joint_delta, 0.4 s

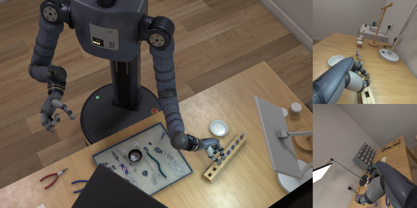R joints 21 18 -35 133 -9 -62 122, 530 -28 321, 58 81 -8, 81 -58 -5, 48, tips 15 3 124, 15 87 122, 6 43 74, -10 40 66, -21 39 59. L joints 11 11 22 99 -52 -100 130, 395 589 80, 33 66 -67, 89 -45 0, 2, tips 15 -35 124, 16 -58 126, 6 -44 65, -10 -41 57, -22 -41 52. Torso joints 660. Camera 1058 429 1495, -51 -10 -85, -26 97 4

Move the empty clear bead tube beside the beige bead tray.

R499500500501499500500473t501520483i502482485m500500499r500500500l500500500 L464504486584529498438498t502488496i502511496m500499498r499499499l500499499
